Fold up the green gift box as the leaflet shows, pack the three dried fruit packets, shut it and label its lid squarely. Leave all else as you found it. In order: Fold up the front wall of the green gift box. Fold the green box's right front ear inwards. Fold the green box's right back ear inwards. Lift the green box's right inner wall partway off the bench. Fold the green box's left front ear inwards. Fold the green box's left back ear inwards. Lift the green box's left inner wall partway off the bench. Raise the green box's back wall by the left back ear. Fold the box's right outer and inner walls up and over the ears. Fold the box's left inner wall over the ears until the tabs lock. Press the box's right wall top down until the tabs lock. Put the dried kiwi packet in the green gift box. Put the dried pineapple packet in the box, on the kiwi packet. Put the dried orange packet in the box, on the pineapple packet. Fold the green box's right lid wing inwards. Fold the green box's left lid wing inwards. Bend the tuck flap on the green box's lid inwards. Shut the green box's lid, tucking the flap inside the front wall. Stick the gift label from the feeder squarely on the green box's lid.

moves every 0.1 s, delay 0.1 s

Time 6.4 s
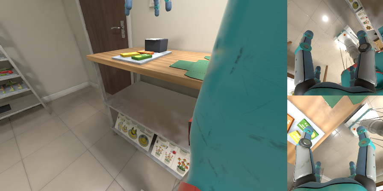C534 R502485346501600500443501418126t500427623i572500623m500572623r428500623e573445351 L436475284501600501557499582126t500573623i573500623m500427623r427500623e411439217 E445534

B500500491
B501500482
B501500474
R502499499 B500499468
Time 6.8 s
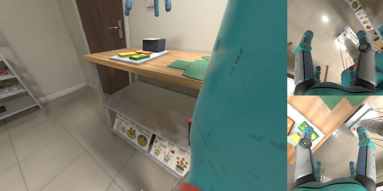C534 R502486346501600500443501418126t500427623i572500623m500572623r428500623e573445351 L436475284501600501557499582126t500573623i573500623m500427623r427500623e411439217 E445534

R502499499 B500498465
L501499500 B500496460
B501495454
B501494449
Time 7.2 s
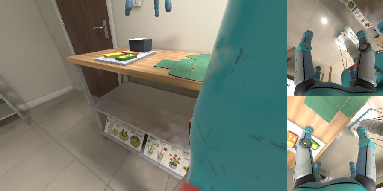C534 R502486346501600500443501418126t500427623i572500623m500572623r428500623e573445351 L436475284501600501557499582126t500573623i573500623m500427623r427500623e411439217 E445534

R501498500 B500493445
B500491441
R501499500 B501489436
L500499501 B501487433
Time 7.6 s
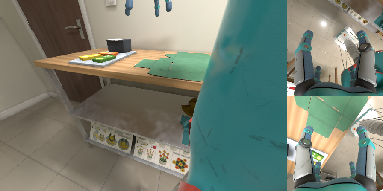C534 R502486346501600500443501418126t500427623i572500623m500572623r428500623e573445351 L436475284501600501557499582126t500573623i573500623m500427623r427500623e411439217 E445534

B501484431
B502482428
L501498500 B503480423
R501499501 L501499501 B503478422
